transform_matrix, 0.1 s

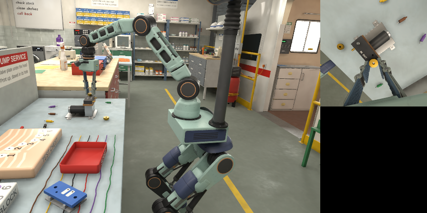R 522 -297 130, 1 -2 -100, 89 -45 2, 29. Base. Camera 397 1008 455, -21 -93 -31, -98 21 5
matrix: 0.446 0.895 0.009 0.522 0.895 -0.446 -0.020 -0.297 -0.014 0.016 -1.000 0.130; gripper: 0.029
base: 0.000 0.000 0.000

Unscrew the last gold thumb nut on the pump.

matrix: -0.036 0.999 0.008 0.521 0.999 0.036 -0.009 -0.296 -0.009 0.007 -1.000 0.130; gripper: 0.024
